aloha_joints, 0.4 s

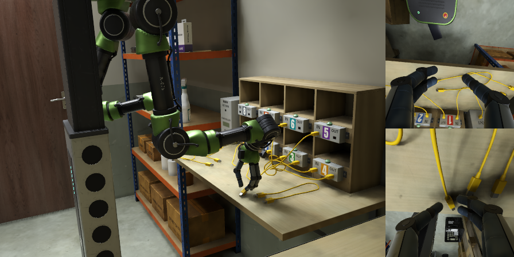R joints 6 -2 98 38 -113 87, 399 -198 897, -17 -4 -98, 19 -98 1, 26, tips 0 -21 144, 12 21 146, -12 22 146. L joints -29 -34 136 -43 -107 -67, 281 211 983, 25 -1 -97, 0 100 -1, 46, tips 0 32 146, 12 -31 147, -12 -31 146. Torso joints 755. Base. Camera -247 -1193 1402, 40 89 -23, 91 -42 -5
[-0.502, -0.595, 2.377, -0.750, -1.865, -1.172, 0.36, 0.000, 0.032, 0.146, 0.012, -0.031, 0.147, -0.012, -0.031, 0.146, 0.099, -0.028, 1.702, 0.667, -1.968, 1.518, 0.20, 0.000, -0.021, 0.144, 0.012, 0.021, 0.146, -0.012, 0.022, 0.146, 0.755, 0.000, 0.000, 0.000]

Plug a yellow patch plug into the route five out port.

[-0.500, -0.595, 2.378, -0.748, -1.864, -1.173, 0.37, 0.000, 0.032, 0.146, 0.012, -0.031, 0.146, -0.012, -0.032, 0.147, 0.098, -0.019, 1.641, 0.653, -1.937, 1.495, 0.21, 0.000, -0.022, 0.145, 0.012, 0.021, 0.147, -0.012, 0.022, 0.147, 0.755, 0.000, 0.000, 0.000]
